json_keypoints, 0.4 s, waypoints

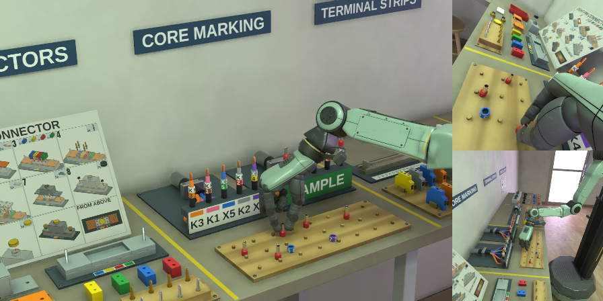R 591 197 31, -5 4 -100, 60 80 0, 0, tips 20 43 150, 22 68 151, 8 52 90, -13 48 80. Base. Camera -478 1261 804, 71 -60 -37, -65 -76 -3
{"arm": {"points": [597.7, 192.3, 150.5, 585.3, 189.3, 30.8, 597.3, 205.4, 30.8], "thumb": [19.5, 42.8, 149.5], "index": [21.9, 67.7, 151.2], "middle": [8.2, 52.4, 89.9], "ring": [-13.0, 48.2, 79.6]}, "base": [0.0, 0.0, 0.000]}

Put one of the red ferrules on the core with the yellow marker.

{"arm": {"points": [598.5, 192.1, 180.0, 586.1, 189.0, 60.3, 598.1, 205.1, 60.3], "thumb": [20.3, 53.7, 145.0], "index": [23.8, 56.3, 146.7], "middle": [8.2, 51.4, 85.9], "ring": [-13.0, 48.2, 75.6]}, "base": [0.1, 0.0, -0.001]}
